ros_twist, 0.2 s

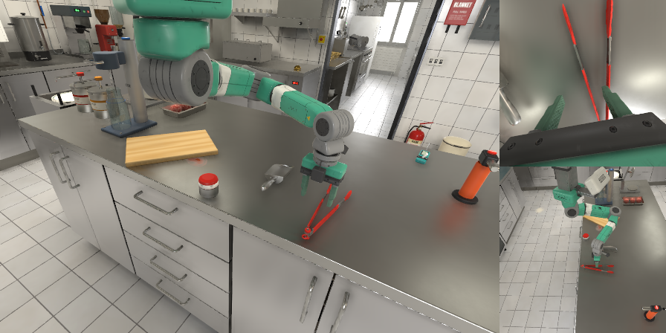R 324 -172 51, 0 0 -100, 39 -92 0, 70. Base. Camera -166 -552 493, 47 72 -51, 85 -53 4

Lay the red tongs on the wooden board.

twist: {linear: {x: 0.017, y: -0.084, z: 0.018}, angular: {x: 0.00, y: 0.00, z: 0.00}}
gripper: {position: 0.070}
cmd_vel: {linear: {x: 0.000, y: 0.000}, angular: {z: 0.00}}
